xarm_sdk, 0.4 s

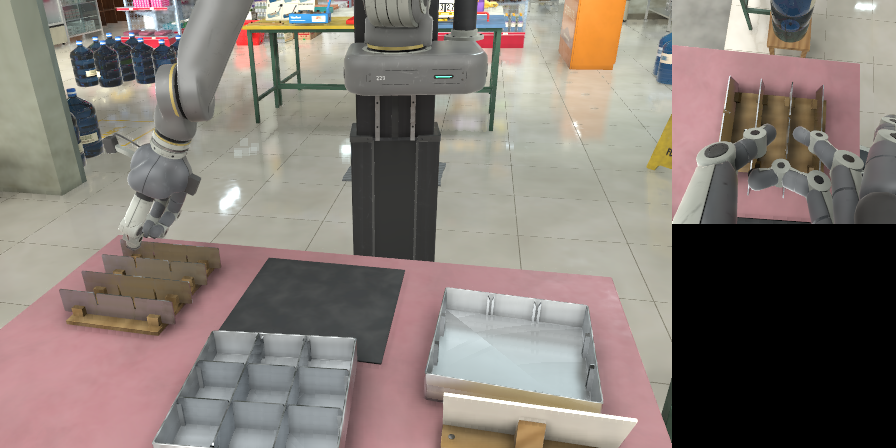R 471 -449 911, -6 -45 -89, -99 12 1, 22, tips 0 -23 176, 30 122 159, 0 23 178, -30 -27 132. Camera 1329 -22 1350, -89 -9 -44, -8 100 -4
arm.set_servo_cartesian([471.1, -449.4, 910.9, 179.5, -27.0, -96.5])
arm.set_gripper_position(123)
arm.move_thumb(0.0, -22.6, 176.0)
arm.move_index(30.3, 122.5, 159.1)
arm.move_middle(0.0, 22.7, 178.1)
arm.move_ring(-30.3, -26.6, 132.0)

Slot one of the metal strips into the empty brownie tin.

arm.set_servo_cartesian([468.7, -447.5, 900.0, 180.1, -26.9, -98.3])
arm.set_gripper_position(122)
arm.move_thumb(0.0, -22.3, 175.9)
arm.move_index(30.3, 124.4, 157.1)
arm.move_ring(-30.3, -26.6, 125.5)
